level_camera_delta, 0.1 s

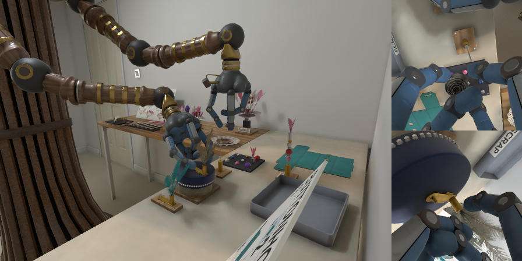R 5 243 586, 44 62 -65, 35 -79 -51, 0, tips 0 16 154, 27 0 179, 0 -24 111, -27 0 179. L 118 160 728, 0 100 0, -99 0 13, 0, tips 0 35 179, 24 -2 181, 0 24 133, -24 0 182. Base. Camera 356, -1 25 97, 100 3 0

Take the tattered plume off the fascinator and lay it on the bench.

R504503498t500503498i500500499m500499502r500500500 L500500500t500500500i485500493m500500500r514500493
